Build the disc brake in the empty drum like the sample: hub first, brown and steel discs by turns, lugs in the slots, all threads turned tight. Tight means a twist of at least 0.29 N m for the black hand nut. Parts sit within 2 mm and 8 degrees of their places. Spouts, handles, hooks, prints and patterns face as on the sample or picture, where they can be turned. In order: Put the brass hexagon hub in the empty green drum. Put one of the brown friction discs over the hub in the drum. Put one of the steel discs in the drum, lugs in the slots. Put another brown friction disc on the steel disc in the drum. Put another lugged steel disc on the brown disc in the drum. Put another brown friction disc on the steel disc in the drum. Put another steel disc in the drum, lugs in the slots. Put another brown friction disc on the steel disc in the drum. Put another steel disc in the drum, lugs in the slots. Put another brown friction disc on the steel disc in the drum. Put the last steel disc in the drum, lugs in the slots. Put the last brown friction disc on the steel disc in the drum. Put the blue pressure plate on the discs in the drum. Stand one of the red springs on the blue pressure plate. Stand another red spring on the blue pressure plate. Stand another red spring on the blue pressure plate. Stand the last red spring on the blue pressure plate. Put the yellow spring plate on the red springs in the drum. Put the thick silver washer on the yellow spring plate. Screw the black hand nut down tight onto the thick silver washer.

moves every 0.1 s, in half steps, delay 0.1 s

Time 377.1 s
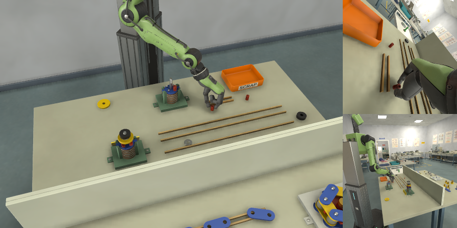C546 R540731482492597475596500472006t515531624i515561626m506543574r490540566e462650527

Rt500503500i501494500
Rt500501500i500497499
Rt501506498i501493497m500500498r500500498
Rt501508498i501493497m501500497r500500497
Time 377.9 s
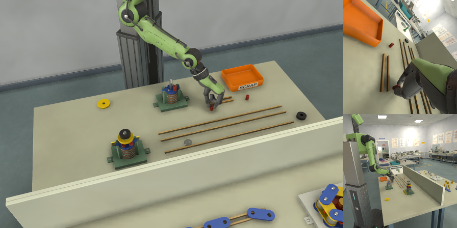C546 R540731482492597475596500472002t515533624i516557626m506544570r490540562e462650527

hold
Rm500500497r500501498
hold
hold
R500492500m500501498r500501499
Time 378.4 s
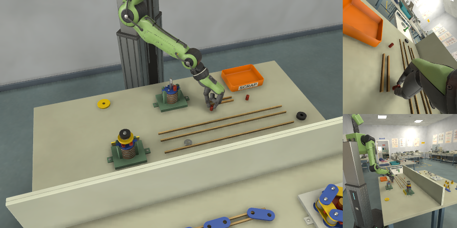C546 R540731482492597475596500472002t515533624i516557626m507544566r490541559e462650527

R500480500
R500464500
R494452501500502500500
R472440499498500500500
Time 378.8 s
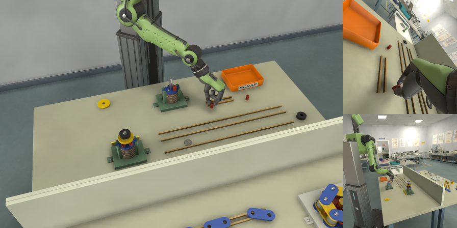C546 R540726482492596475596500472003t515533624i516557626m507545565r490542558e460649527

R449432497494496501500
R434426500492494501500
R431424509494490503500
R428426521496488502500
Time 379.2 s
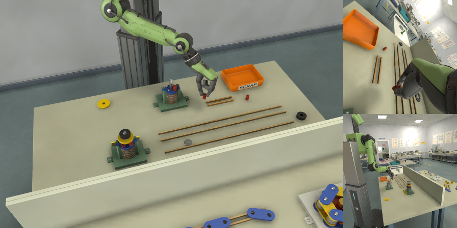C546 R530712482493596471597500475003t515533624i516557626m507545565r490542558e447643525

R429432533498484500500
R422452544500478500500
R415472551502474502500
R415488551506476501500
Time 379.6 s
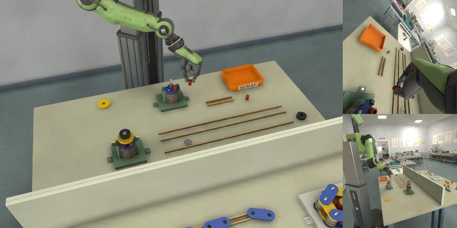C546 R515700489496595469599500487003t515533624i516557626m507545565r490542558e427629519

R424496546508478499500
R443500534506484499500
R462500524506490499500
R481498512
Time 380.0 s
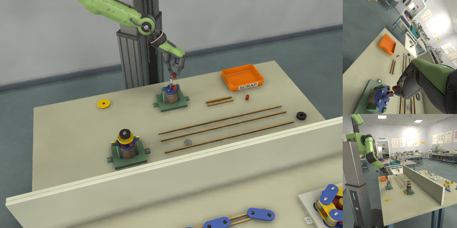C546 R501699498500596473600500501003t515533624i516557626m507545565r490542558e416614515

R492498505502498500500
hold
R500500500
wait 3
R502522500500508500500
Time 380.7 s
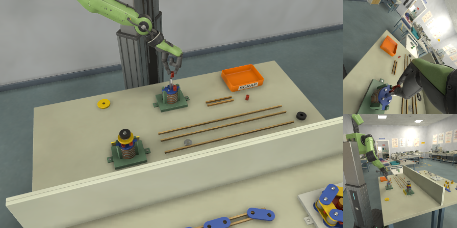C546 R499699499501597474600500503003t515533624i516557626m507545565r490542558e414611514

R502542502500516500500
R504548504502518498500
R504540504502512498500
R502532502500508500500
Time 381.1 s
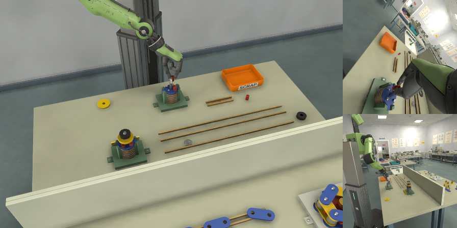C546 R500705499499597475600499494003t515533624i516557626m507545565r490542558e416617522

R500524500
R500516500500504500500
R500514500
hold
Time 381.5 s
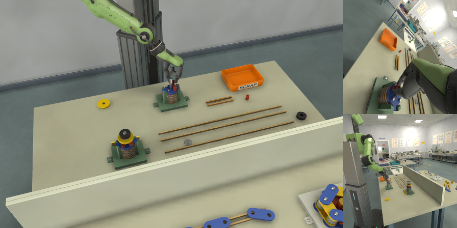C546 R500711499498597475600499490003t515533624i516557626m507545565r490542558e419621526

hold
hold
hold
hold
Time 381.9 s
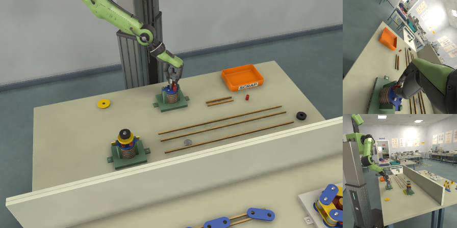C546 R500712499498597475599499489003t515533624i516557626m507545565r490542558e419622527

hold
Rt502508498
hold
R498500498
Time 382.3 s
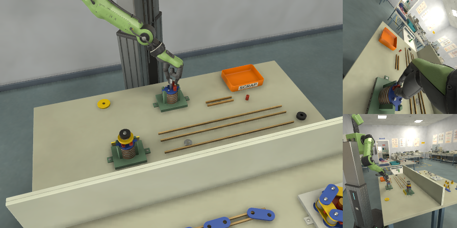C546 R500712499498597475599499489003t515533624i516557626m507545565r490542558e419622527

hold
R500500500t501506498i501494498
Rt500502499i500498499
R500498502t500499500i500501500
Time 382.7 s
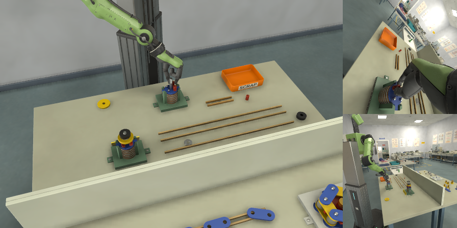C546 R500712499498597475599499490003t516533624i516557626m507545565r490542558e419622527

Rt500498500i500502500
R500494500t500497500i500503500
R500476498500496500500t500496500i499504500
R500454498502492500500i499506500m500500502r500499504
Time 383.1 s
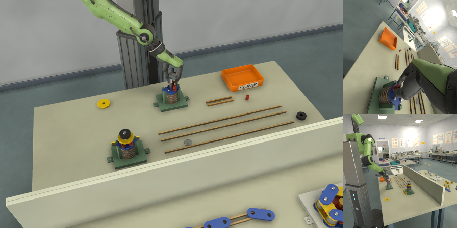C546 R500711499498597475599499490006t515531624i516559626m507545565r490542558e419622527

R499428494502484500500t499500500m500499507r500499505
R507418485504480500500t500501500i500502499r500499506
R523444466506492497500t500502500m500501504r500499504
R535486448506514495500m500500502r500500503
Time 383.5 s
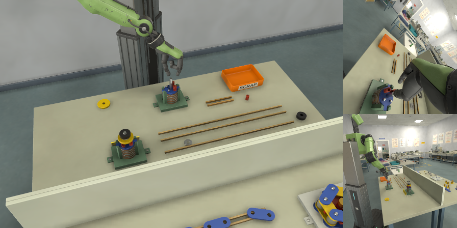C546 R500698498501597477600499499010t515529624i515564626m507544570r490541563e415611512

R543518444505530493500m500500502r500500502
R544534454503536492500
R547542463505536489500m499500502
R551544469507536489500
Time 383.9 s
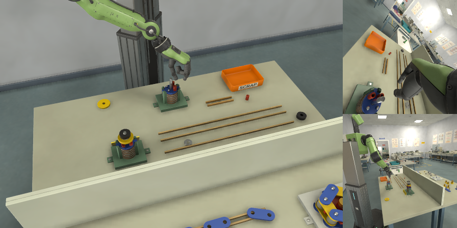C546 R508699487502598480599495483009t515530624i515564625m507544573r490540566e420616506

R558544474509536489500
R562544480513534489500
R569544487515532486500
R576540497517532486500
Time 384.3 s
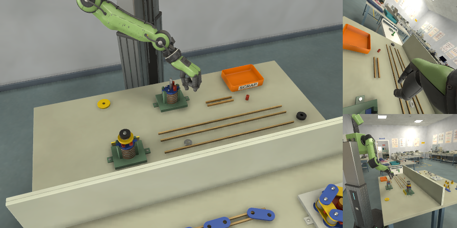C546 R519708482505599486590490459009t515530624i515564625m506544574r490540566e431631516

R587538506519530486500
R592534511521528486500
R598530518521526486500
R601524526523524486500
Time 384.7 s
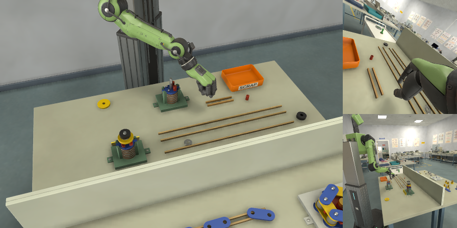C546 R536717483513599497578488439009t515530624i515564625m506544574r490540566e447644524

R602518532523520488500
R600512536523516488500
R600504540521514488500
R599500543521512488500
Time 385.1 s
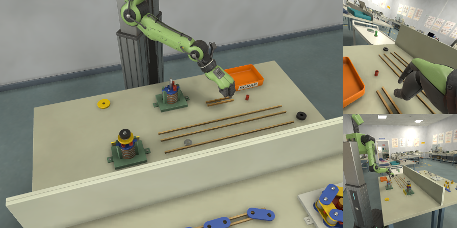C546 R557721490523597511567492426009t515530624i515564625m506544574r490540566e466651530

R592496541519510490500
R580494538517508490500
R561492532513504493500
R543494524510502495500
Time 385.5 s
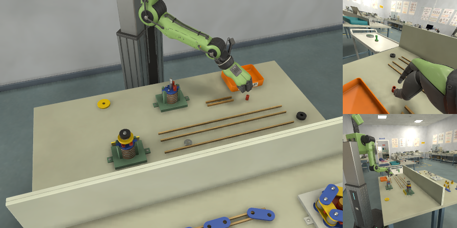C546 R577720498531592522561498421009t515530624i515564625m506544574r490540566e482653535

R521496512
hold
R500500500500500500500
hold
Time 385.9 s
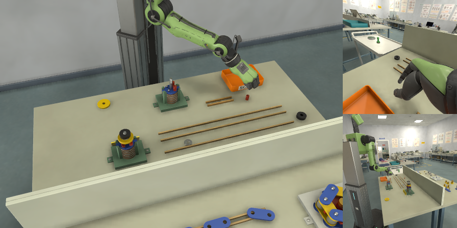C546 R582719502533591525560500420009t515530624i515564625m506544574r490540566e487653536

B500500499
B500500490
B500500476
R498498500 B500500465
R496498498 B500500470
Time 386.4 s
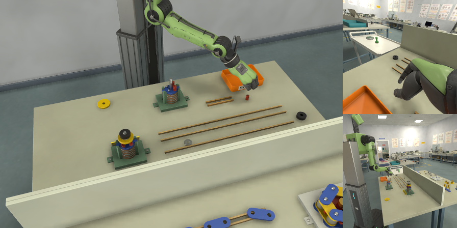C546 R580719499534591524558500419009t515530624i515564625m506544574r490540566e485653536

B500500485
R502500502
hold
hold
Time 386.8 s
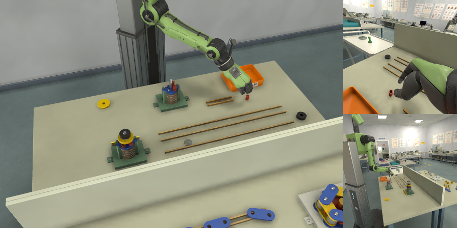C546 R575719494535591522553500415009t515530624i515564625m506544574r490540566e483653537

hold
hold
R500508500t500496500i500503500
R500514502
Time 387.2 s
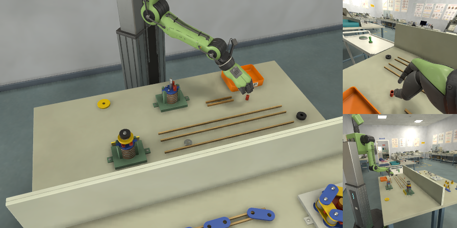C546 R576719494535591523554500416009t515530624i515564625m506544574r490540566e483653537

R500512502t500497500
hold
hold
hold
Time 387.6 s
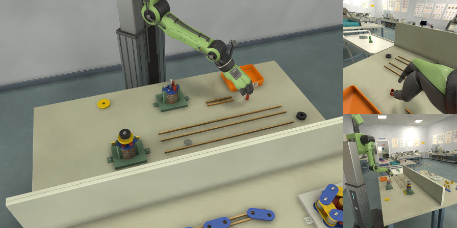C546 R576721495535591523554500416014t515527624i516567625m506544574r490540566e483653536

hold
hold
R509516505
R515530511500498500500
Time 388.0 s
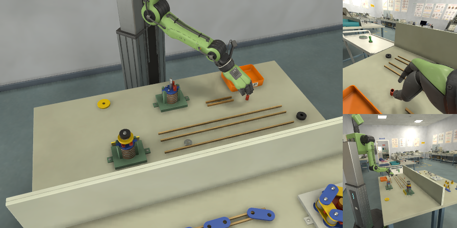C546 R576721494535591523554500416014t515527624i516567625m506544574r490540566e483653536

R517540512
R515538509500498500500
R509534505
R502524502
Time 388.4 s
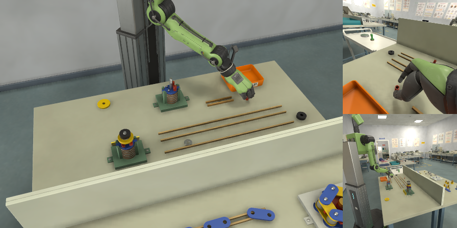C546 R579729497535591524555500417014t515527624i516567625m506544574r490540566e489653535

R498514500
hold
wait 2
Rt500506500i500496500
hold
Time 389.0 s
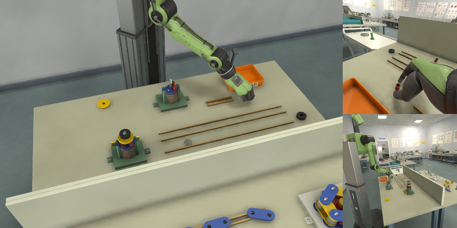C546 R579731497535591524555500417014t515527624i516567625m506544574r490540566e490652534

Rt500506500i500496500
Rt500505500i500496500
Rt500505500i500496500
Rt500505500i500496500
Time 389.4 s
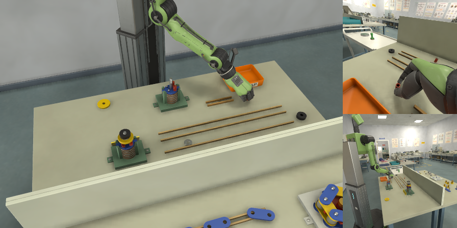C546 R579731497535591524555500417005t515533625i516562625m506544574r490540566e490652534

Rt500501500i500499500
Rt500505498i500495498m500500499r500500499
Rt500507497i501493497m500500497r500500497
hold
Rt501508498i501493499m500500497r500500497
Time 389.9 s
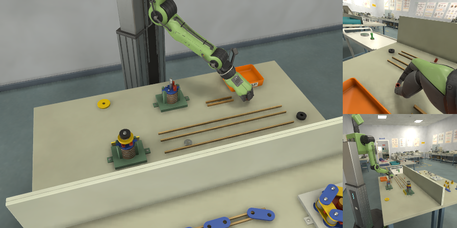C546 R579732497535591524555500417001t515536624i516560625m506544572r490540564e490653534

Rm500500497r500500497
Ri501493498m500500497r500500497
hold
Rm500500497r500501497
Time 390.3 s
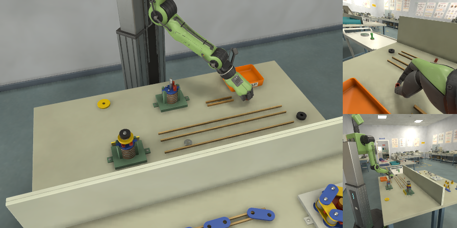C546 R579731497535591524555500417001t515536624i516559625m506544569r490540560e490652534

Rt501505499i501496499
Rt500504499r500501499
Ri500496499m500499500r500500501
R500494500
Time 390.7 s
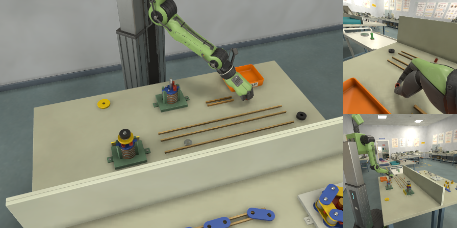C546 R579731497535591524555500417002t515536625i516560625m506544567r490541558e490652534

R500486500m500500501r500500502
R500474500
R498460500
R478454496498502500500
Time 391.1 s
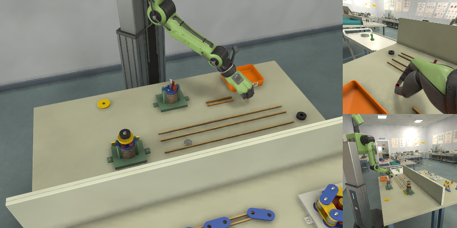C546 R579728496535591524555500417001t515536625i516560625m506544567r490541560e489653535

R445458489498506500500
R416464484498508502500
R404466485498508502500
R401462490498508500500t501505498
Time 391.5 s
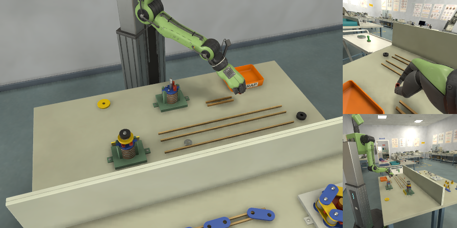C546 R567719494535591521552500414001t515536625i516560625m506544568r490542560e477653538

R403458495498506500500t501506498i501494498r500500499
R408450503498504500500t501507498i501493498m500500499
R411444511498502500500t500508498i501492498m500500498r500501498
R419440516
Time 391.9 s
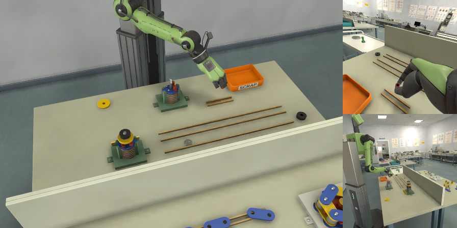C546 R547710494536592518548498412001t515536624i516560625m506544567r490542560e456649539

R430440521m500500498r500501498
R448450521502500500500
R464464518
R479478512
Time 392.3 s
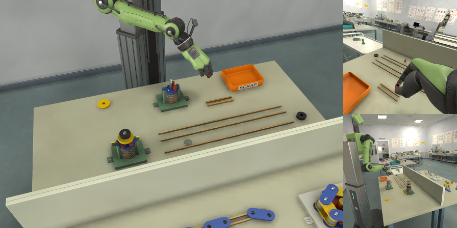C546 R534699497536592518548498412001t515536624i516559626m506544565r490543557e439642539

R493490507t501505498i501495498
Rt501504499i501496499m500500501r500499501
Rm500500502r500499502
hold
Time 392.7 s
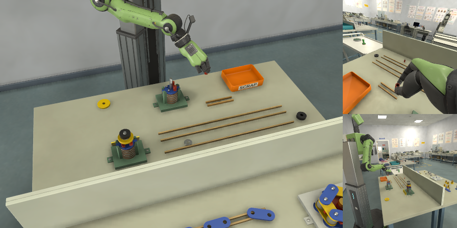C546 R532696498536591518548499412001t515536624i516560626m506544565r490542558e435640539

Rm500500502r500500502 B500500496
B500500484
B500500466
R498500500 B500500448
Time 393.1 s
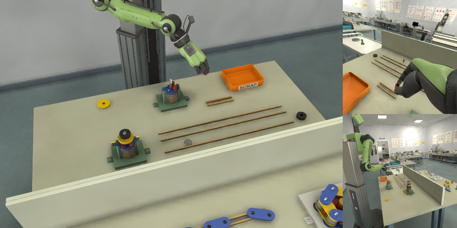C546 R530697497536592518546499411001t515536625i516560626m506544567r490542560e435640540

B500500436
R496500500 B500500430
B500500430
B500500434
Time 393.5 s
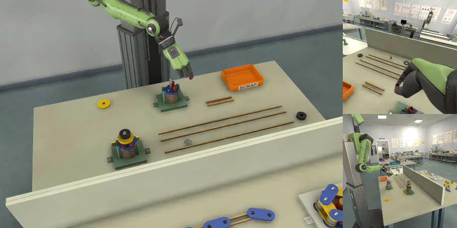C546 R513697491539591511529499404001t515536625i516560626m506544568r490542560e428640549

B500500444
B500500457
B500500475
R502500500
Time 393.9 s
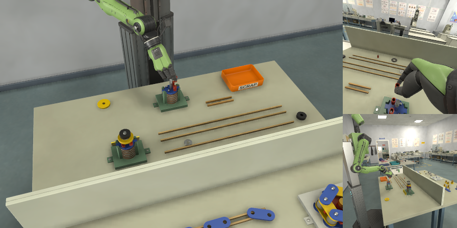C546 R500697488540591505514499401001t515536625i516560626m506544568r490542560e423639559

R504500500
hold
hold
hold
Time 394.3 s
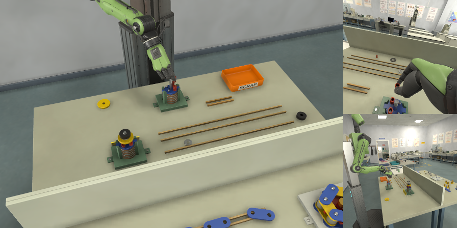C546 R500697488540591505514499401001t515536625i516560626m506544568r490542560e424640560

hold
R487490513500500500500
R474484527500498498500
R464492542502496498500
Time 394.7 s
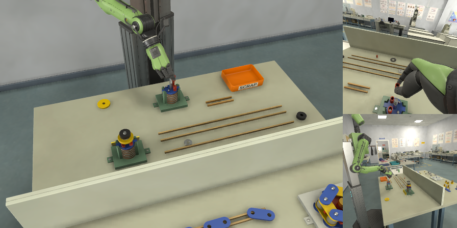C546 R498695489540591505514499401001t515536625i516560626m506544568r490542560e422639561

R462506546
R475518533502498498500
R489526515
R500522504
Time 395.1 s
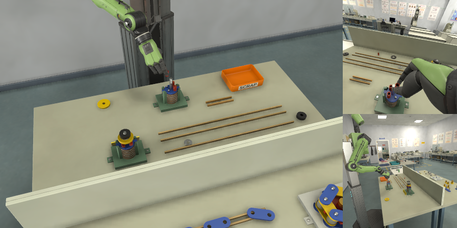C546 R492697497542591506516500401001t515536625i516560626m506544568r490542560e415633565

hold
hold
hold
hold
